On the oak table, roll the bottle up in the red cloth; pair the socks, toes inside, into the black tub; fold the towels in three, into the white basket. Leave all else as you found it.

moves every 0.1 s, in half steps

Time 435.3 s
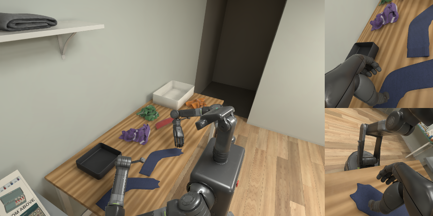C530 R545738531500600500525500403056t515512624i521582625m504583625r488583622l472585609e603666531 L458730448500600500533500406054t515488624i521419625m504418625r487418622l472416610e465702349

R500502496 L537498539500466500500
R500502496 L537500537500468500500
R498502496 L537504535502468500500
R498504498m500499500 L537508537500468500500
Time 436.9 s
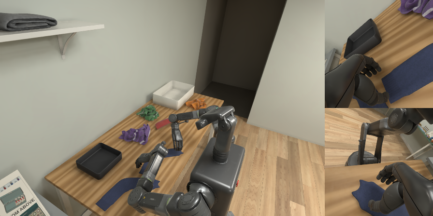C530 R544748531501600498527497404055t515512624i521581625m504582625r488583622l472585609e598670531 L485747478497600501593503464054t515488624i521419625m504418625r487418622l472416610e485713393

R500518496 L504526502e502494510
R500520498498498500500 L502526500e498496504
R500522498 L500524498e496494502
R500524498500500500500 L500526498e496494502
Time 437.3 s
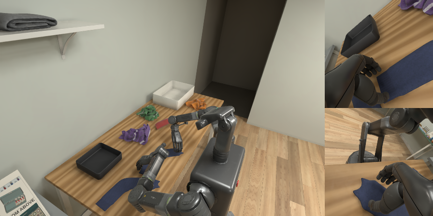C530 R544752531501600497528497404055t515512624i521581625m504582625r488583622l472585609e596671531 L485752479497600501594503466054t515488624i521419625m504418625r487418622l472416610e485712394

R502524496 L500524498e496494502
R502524498 L502522498e496496502
R502520498 L500518496e496494504
R500516498 L500514496e496492504
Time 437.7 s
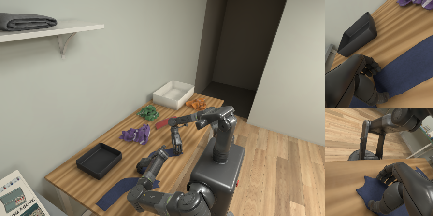C530 R544757531501600497527497404055t515512624i521581625m504582625r488583622l472585609e595673531 L485757479497600501594503466054t515488624i521419625m504418625r487418622l472416610e484711394

R500508498 L500508498
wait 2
Lt501499500
Rt500501500
hold
L500498496
hold
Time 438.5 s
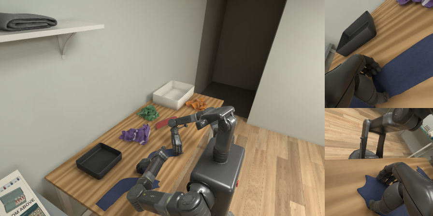C530 R544758531501600497527497404055t515512624i521581625m504582625r488583622l472585609e594674531 L485758479497600501594503466054t515488624i521419625m504418625r487418622l472416610e484710394

L498500496
L500500496
Rt500501501
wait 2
R500500498 L500502498e498494504
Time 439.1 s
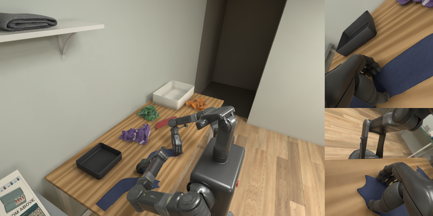C530 R544758531501600497527497404055t515512625i521581625m504582625r488583622l472585609e595674531 L485758478497600502594503466054t516488624i521419625m504418625r487418622l472416610e484710393

R500504498t500502500i500498501m500498500r500497500l500497500 L500504498t499498500i500502500m500502500r500502500l500501500e496490506
Rt501511498i500493500m500496499r500493500l500494500 Lt500491500i499505500m500503500r500506500l500506500
Rt502526494i500486498m500492498l500494500 Lt501481497i499510499m500505499
Rt502533492i500482497m500490498r500494500l500494500 Lt502475495i499512498m500507498r500505500l500506499
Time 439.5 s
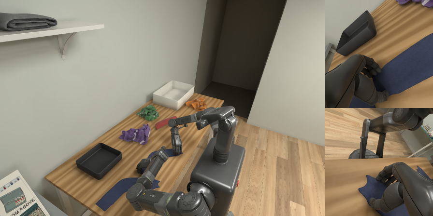C530 R544758531501600498527498404040t516522623i521575625m504578625r488577622l472579609e594674531 L485758478498600502594503466044t515482624i521424625m504421625r487422622l472420610e483709394

Rt501520495i500488498m500491499r500494500l500493500 Lt501483497i500509499m500506499r500505500l500505500
Rt500503500i500495500m500494500r500492500l500492500 Lt500496500i500504500m500505500r500506500l500506500
Rt499493504m500495501r499491500l500491500 Lt499504502m500503501r500507500l500506500
Rt499492504i500501501m500497501r499493500 Lt499505502l500505500
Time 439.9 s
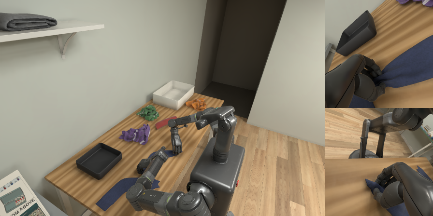C530 R544759531501600497527497404013t516538620i521563624m504569624r488569622l472570609e594674531 L485759478497600502594503466023t516467622i521431624m504428624r487429622l472427609e483709394

Rt499491503i500504501m500501501r500499500l500499501 Lt499507502i500498501m500500501r500501500l500501500
Rt499486502i500509501m500507501r500507500l500508501 Lt499511502i500494501m500497501r500495500l500494500
Rt499482502i500513501m500510501r500512500l500512500 Lt499514502i500492501m500495501r500491500l500491500
Rt500483502m500509501r500510500 Lt500514501i501492500m500494500l500492500
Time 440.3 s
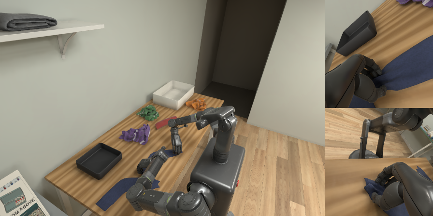C530 R544758531501600497527497404031t515527623i521571625m504573625r487572622l472575610e594674531 L485758478497600502594503466033t515474624i521427625m504426625r487427622l472424609e483709394

Rt500485501m500507500 Lt500513501m500495500
Rt500488501m500503500 Lt500511501m500498500
Rt500490500m500501500 Lt500509500
Rt500498500i500498500m500497500r500499500l500499500 Lt501503500i500502500m500503500r500501500l500502500
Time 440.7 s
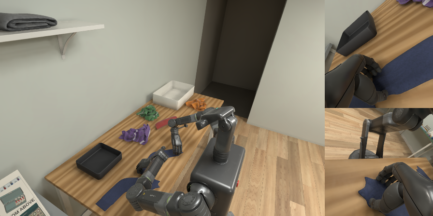C530 R544758531501600497527497404048t515515624i521577625m504579625r487578622l472579609e594674531 L485758478497600502594503466047t514484624i521422625m504422625r487422622l472420609e483709394

Rt500509500i500497500m500498500r500495500l500495500 Lt501492499i499503500m500502499r500505500l500505500
Rt501521497i500491499m500496499 Lt502480497i499508499m500504499
Rt503533492i500486497m500494498 Lt503470493i499513498m500506498
Rt503532490i500485497m500491498r500497500l501497500 Lt503468490i500516497m500508498r500502500l500502500
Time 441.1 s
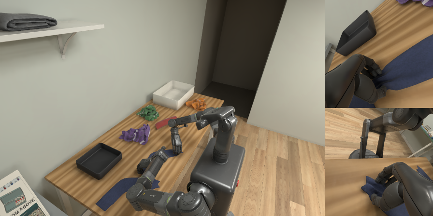C530 R544759531501600498527497404025t516532622i521569624m504574624r487573622l472575609e594674531 L485759478497600501594503466025t516468622i520430624m504426624r487427622l472425609e483709394

Rt502516495r500495500l501495500 Lt502482494i500511498m500507499r500504500l500504500
Rt499499502i500498500m500496500r500494500l500494500 Lt500498501i500504500r500506500l500506500
Rt499494504l500496500 Lt499505503i500501500m500502501r500504500
Rt499487505i500503501m500501501r500500499l500501500 Lt499512505i500498501m500499501r500501500l500501500
